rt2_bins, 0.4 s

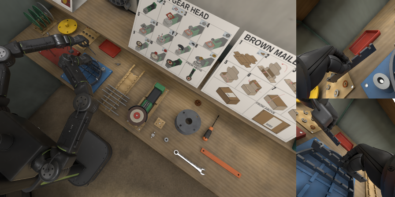R 602 147 93, 7 1 -100, 100 -1 7, 0, tips 13 34 104, 20 45 106, 6 45 105, -9 36 47, -18 35 43. L 715 278 66, 25 -5 -97, -95 20 -26, 0, tips 13 -34 104, 20 -45 105, 5 -45 105, -9 -36 47, -18 -35 43. Base. Camera 345 -503 1013, 29 18 -94, 57 -82 2

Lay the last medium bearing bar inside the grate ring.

0 126 129 129 128 128 128 255 128 128 128 128 128 128 128 128 128 128 128 128 128 128 128 126 129 129 128 128 128 255 128 128 128 128 128 128 128 128 128 128 128 128 128 128 128 128 128 128
